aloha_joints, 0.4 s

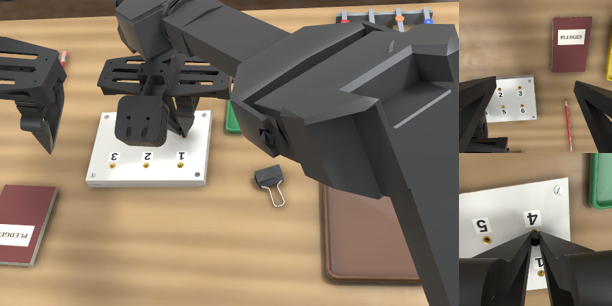R joints 44 34 77 1 71 -138, 409 -125 35, -3 -1 -100, 3 -100 1, 6. L joints 65 39 42 0 100 64, 284 -11 170, 0 0 -100, 2 100 0, 66. Camera -2 -323 592, 55 19 -81, 18 -98 -11
[1.134, 0.679, 0.726, 0.004, 1.737, 1.110, 1.00, 0.776, 0.587, 1.346, 0.009, 1.236, -2.402, 0.09]

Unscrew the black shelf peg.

[1.134, 0.679, 0.726, 0.004, 1.737, 1.110, 1.00, 0.777, 0.588, 1.343, -0.001, 1.244, -2.940, 0.00]
